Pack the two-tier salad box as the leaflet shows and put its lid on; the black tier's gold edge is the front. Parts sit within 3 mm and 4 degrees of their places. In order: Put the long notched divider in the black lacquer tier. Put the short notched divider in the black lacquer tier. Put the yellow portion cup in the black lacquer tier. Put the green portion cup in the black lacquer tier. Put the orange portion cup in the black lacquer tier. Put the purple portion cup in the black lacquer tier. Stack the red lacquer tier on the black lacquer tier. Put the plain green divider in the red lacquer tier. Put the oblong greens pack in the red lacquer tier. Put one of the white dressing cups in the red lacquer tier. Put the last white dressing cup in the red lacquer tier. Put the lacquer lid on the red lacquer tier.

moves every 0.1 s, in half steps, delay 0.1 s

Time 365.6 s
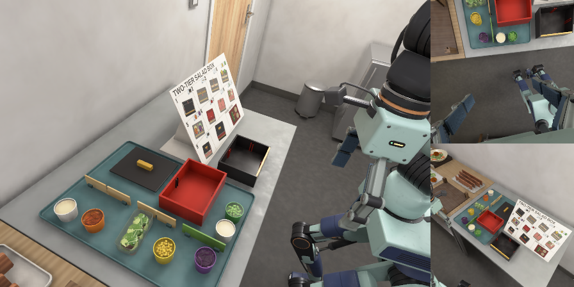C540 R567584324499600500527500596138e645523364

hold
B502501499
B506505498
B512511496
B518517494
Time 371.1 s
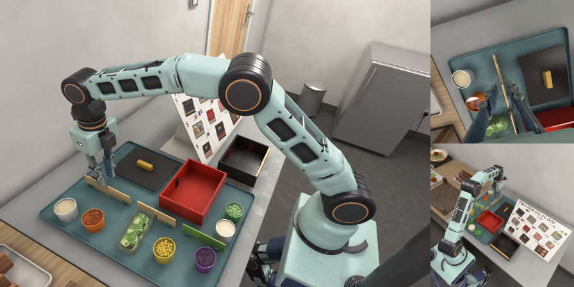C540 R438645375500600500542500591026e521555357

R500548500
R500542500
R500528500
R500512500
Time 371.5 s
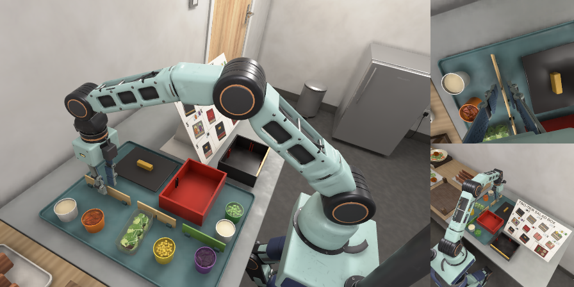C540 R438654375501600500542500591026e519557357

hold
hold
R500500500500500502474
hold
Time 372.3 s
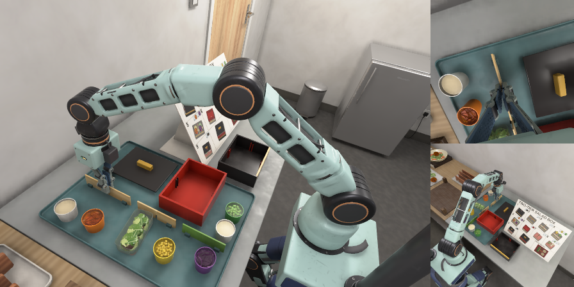C540 R438656375500600500542501591003e519557357

hold
hold
R500486500
R500472500
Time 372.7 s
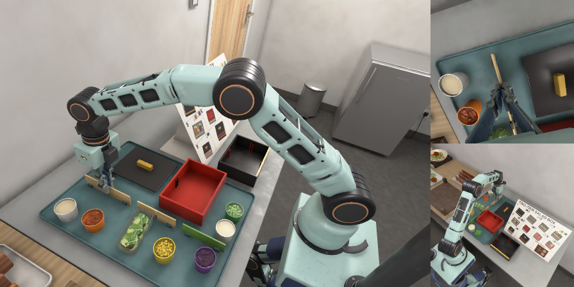C540 R438656375500600499542501591003e519557357

R507460497
R517456495500502498500
R529452495502508498500
R543452498502512500500
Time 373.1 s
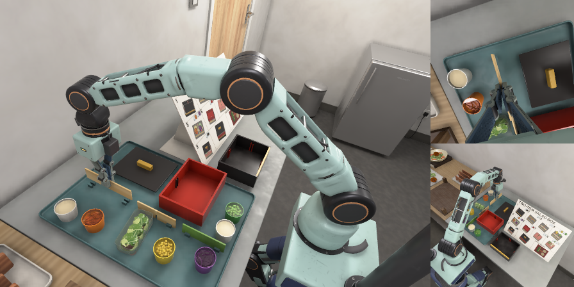C540 R440647374500600500543500590003e522553356

R557456500500520500500
R568462505500528500500
R582466509500534498500
R595468512502540498500
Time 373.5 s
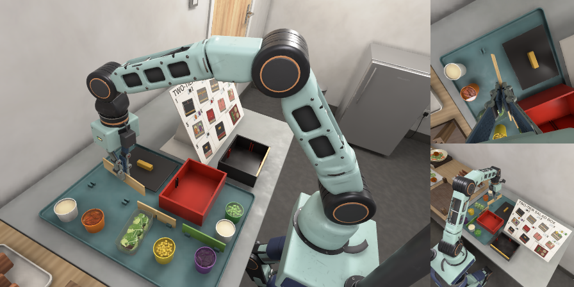C540 R453638375499600501558500581003e533542354

R607470516502546498500
R612474519502548498500
R617480526502550498500
R616484532500550498500
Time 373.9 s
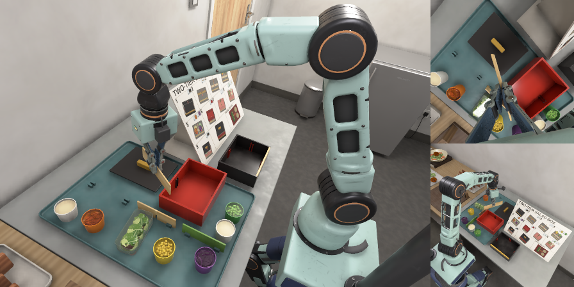C540 R477632378499600503582500557003e552529350

R615488538500550498500
R614492542503550496500
R609494547503550496500
R602498552502548498500
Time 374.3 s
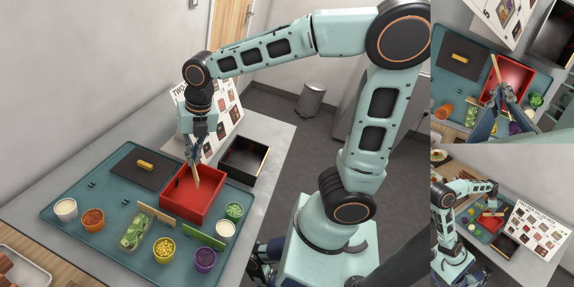C540 R502630386500600504597499522003e572522349

R595502556502546498500
R589504559502544498500
R583506566502544498500
R578510573502544498500
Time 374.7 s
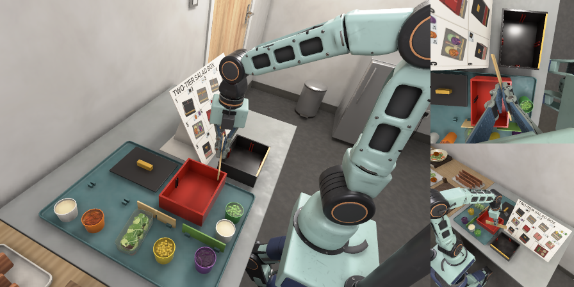C540 R523630398501600505599500488003e585521349

R572518581502540498500
R566524583504532499500
R555526575504520499500
R546528561502510498500
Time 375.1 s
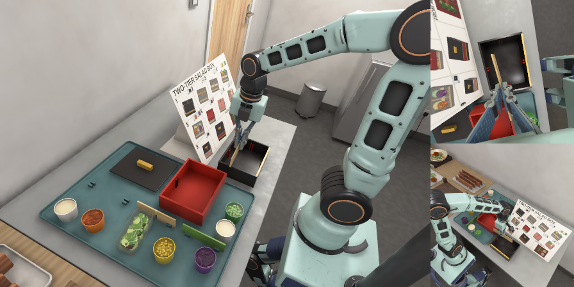C540 R539635415502600506592500461003e585521351

R531522542502504498500
R520514526
R508506510
R502502502
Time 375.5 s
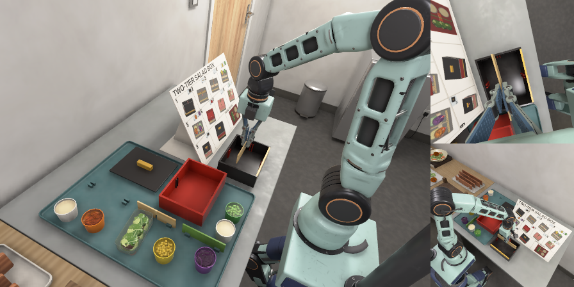C540 R545639423503600506591500458003e580522354

hold
hold
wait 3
R507504497
R514506492498500500500
